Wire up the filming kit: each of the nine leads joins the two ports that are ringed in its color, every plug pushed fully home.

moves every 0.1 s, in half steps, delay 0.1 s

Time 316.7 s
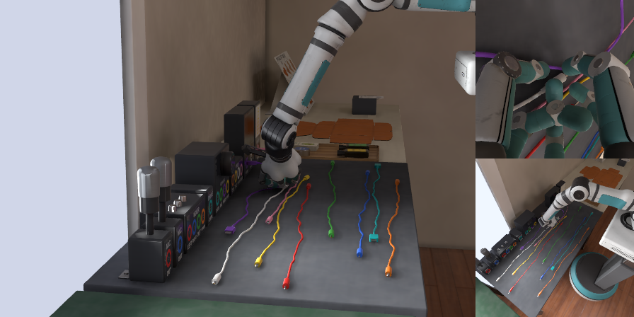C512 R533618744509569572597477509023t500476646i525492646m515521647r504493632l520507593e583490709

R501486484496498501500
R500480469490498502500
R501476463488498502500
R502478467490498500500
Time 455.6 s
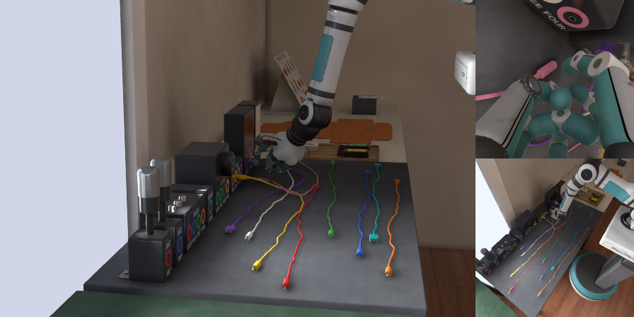C512 R522615760456571554560478577020t500511628i525491646m516522646r513490607l522508583e585476725

R493530497502514502500t500517473
R498530498500508502500t500517472
R500524502
R504514501t500516475
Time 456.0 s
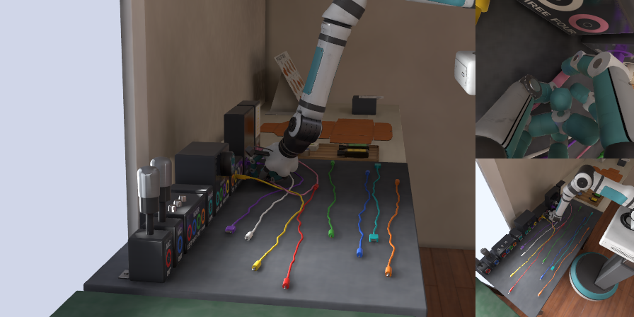C512 R520622760460570560567478571021t500512627i525491646m516522646r513491606l522508583e583483723

hold
hold
hold
Rt500516474
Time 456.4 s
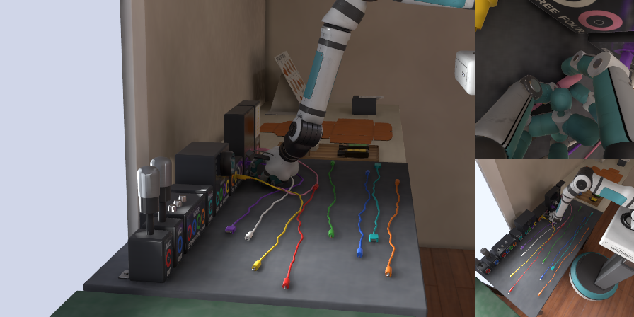C512 R520623759460570560567478571021t500512627i525491646m516522646r513491606l522509583e583484723

Rt500516473
hold
Rt500516475
Ri492503500m495493500
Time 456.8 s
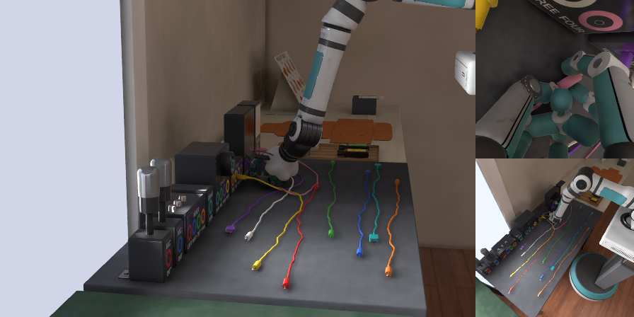C512 R520623759460570560567478571021t500512627i525491646m516522646r513491606l522508582e583484723

Ri490504500m494492500
Rm494492500
Rt500516474i494502500m494491499
Rt500516473i492503498m494490498
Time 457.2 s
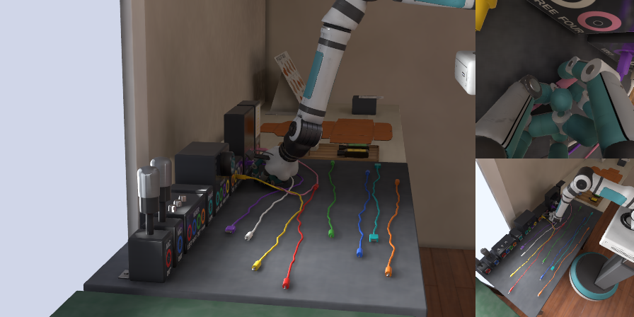C512 R520622759460569560567478571017t500512627i519493648m511517648r513491606l522509582e583484723

Ri489505497m494488497
Rt500516476i487507495m493485494
Ri487509492m493483491
Ri489510492m496485492
